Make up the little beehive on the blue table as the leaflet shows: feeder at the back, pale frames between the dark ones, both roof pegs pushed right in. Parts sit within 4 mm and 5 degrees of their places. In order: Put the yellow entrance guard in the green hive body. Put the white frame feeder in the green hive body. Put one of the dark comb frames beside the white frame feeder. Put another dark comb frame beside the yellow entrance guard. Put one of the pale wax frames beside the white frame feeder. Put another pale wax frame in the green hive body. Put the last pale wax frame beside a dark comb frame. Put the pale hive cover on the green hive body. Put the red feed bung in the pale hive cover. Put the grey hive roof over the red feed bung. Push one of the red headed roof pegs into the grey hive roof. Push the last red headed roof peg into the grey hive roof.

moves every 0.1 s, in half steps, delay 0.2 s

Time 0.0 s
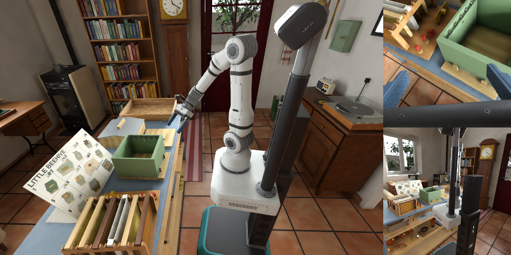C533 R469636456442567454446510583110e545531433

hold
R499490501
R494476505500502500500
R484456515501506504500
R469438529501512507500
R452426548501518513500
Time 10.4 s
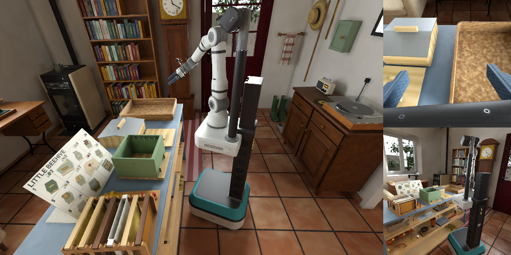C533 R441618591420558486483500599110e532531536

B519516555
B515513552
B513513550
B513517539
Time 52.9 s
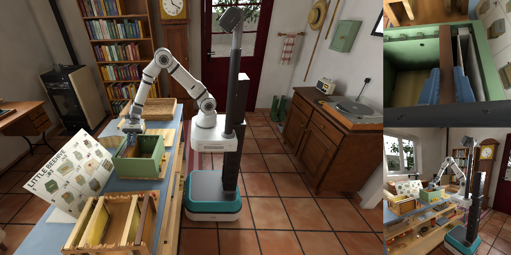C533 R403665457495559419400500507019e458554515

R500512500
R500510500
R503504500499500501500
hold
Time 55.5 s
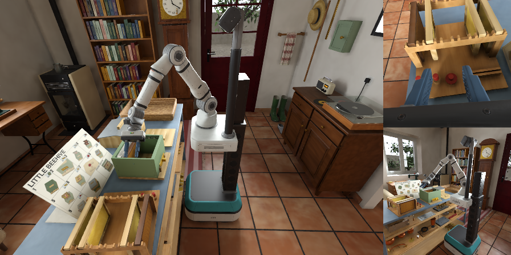C533 R423647408498559419400500502042e477547493

R552502363500496500500
R554508364500496500500
R554514364499496501500
R551522370499496501500
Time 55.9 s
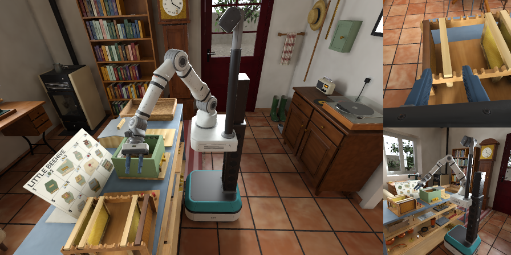C533 R433647381500559419400500500042e480553479

R546532383
R537542402500498500500
R523548440
R508544473
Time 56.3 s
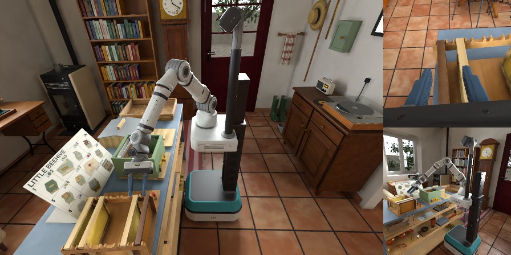C533 R443652356502559419400499497042e482563464

R499528496
hold
hold
hold
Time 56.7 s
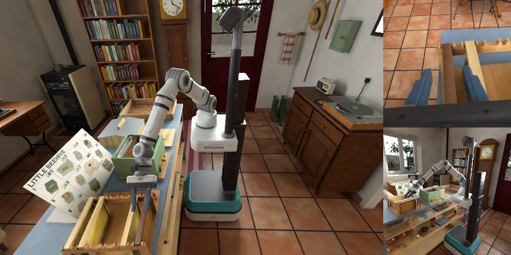C533 R445659350502559419400499497042e481567460

R499512501500498500500
R499526501
R499536501
R499538501
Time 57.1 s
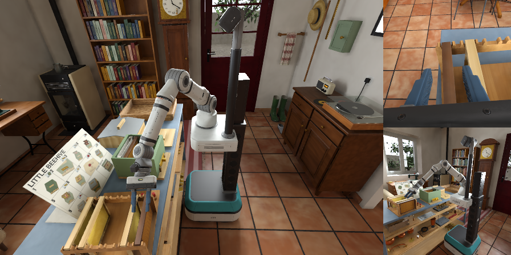C533 R445662350503559419400499496042e480569460

R500534503
R501530501
R500518500
hold
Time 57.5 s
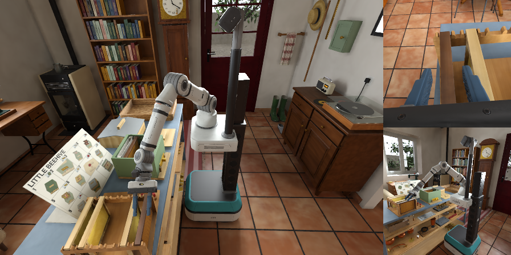C533 R445669351503559419400499496042e478572458

hold
R500500500499500499460
R500500500499500499460
R500500500500500500460
R501500501500500500464
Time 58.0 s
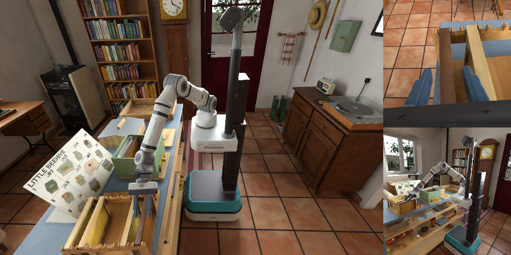C533 R445670351503558419400500496041e478573457

hold
R500500500
hold
hold
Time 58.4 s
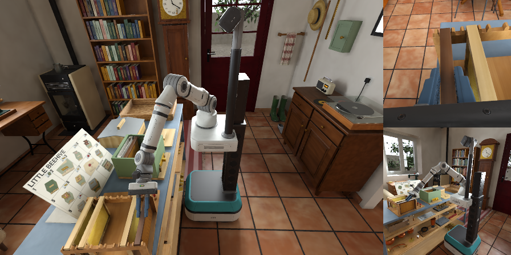C533 R445670351503558419400500496019e478573457

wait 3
R500484500
R500466500
R500436500
R501414501
R501396501
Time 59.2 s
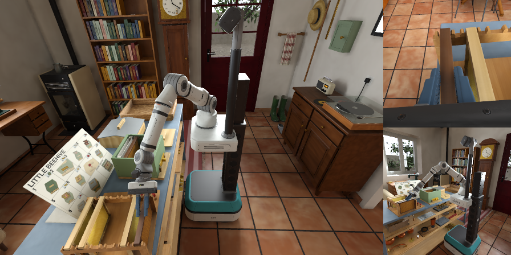C533 R445666351503558419400500496019e479570459

R501388501
R501388501
R500398506
R498416530
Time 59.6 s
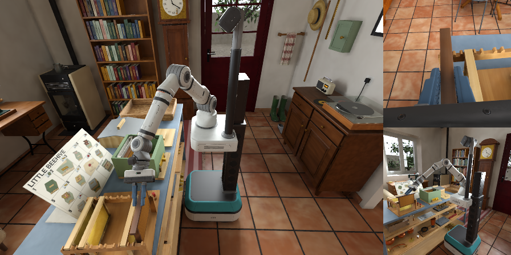C533 R445645351503558419400500496019e484560467

R494434563
R491448599500502500500
R489458620500504500500
R489470631500506500500
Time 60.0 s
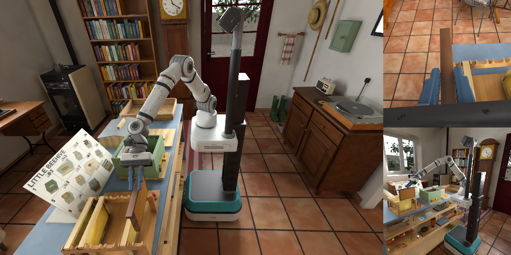C533 R444629359503558418400500496019e488550478

R488478635
R489484637500504500500
R488490635500504500500
R489494637500504500500
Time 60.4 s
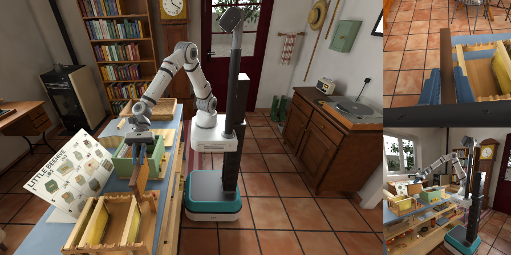C533 R442623385500558418400500500019e493540496

R487496638501504501500
R487500638501504501500
R489504637500504500500
R488510635
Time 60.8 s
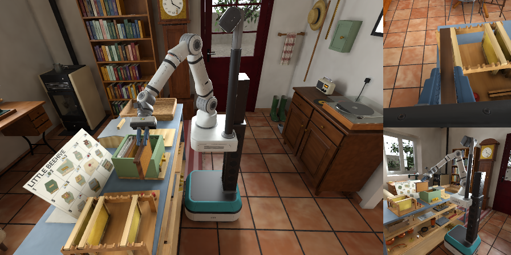C533 R440622412497558418400499503019e500534511

R486514634500504500500
R488520627
R490524611500504500500
R493528583
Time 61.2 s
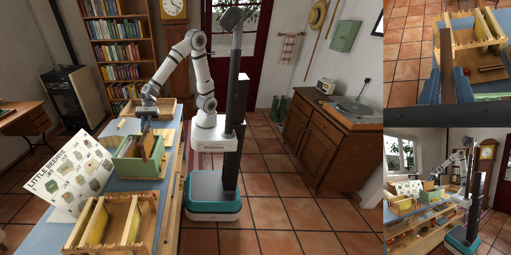C533 R437624442495557418400500506019e506532520

R494526555
R496518525
R498508510
hold
